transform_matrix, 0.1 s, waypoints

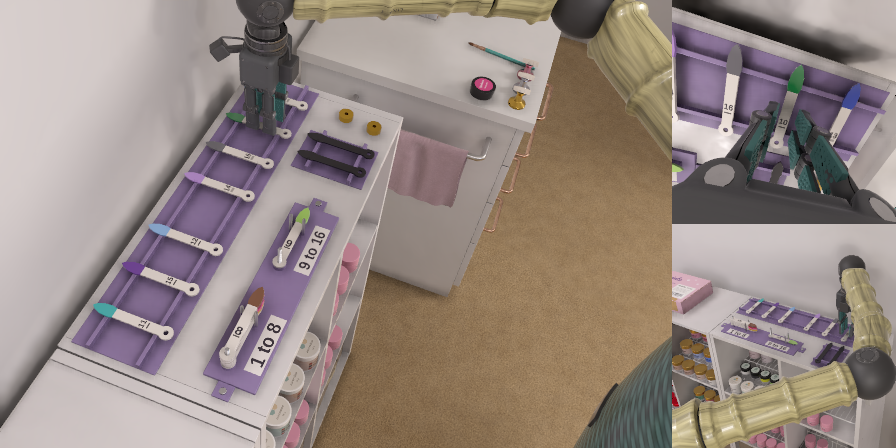R 859 -108 39, -1 0 -100, 32 -95 0, 24. Camera 289 515 862, 33 -51 -79, -77 -63 9
matrix: 0.948 0.318 -0.005 0.859 0.318 -0.948 0.000 -0.108 -0.005 -0.001 -1.000 0.039; gripper: 0.024

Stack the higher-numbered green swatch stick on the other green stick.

matrix: 0.948 0.318 -0.005 0.859 0.318 -0.948 0.000 -0.107 -0.005 -0.001 -1.000 0.034
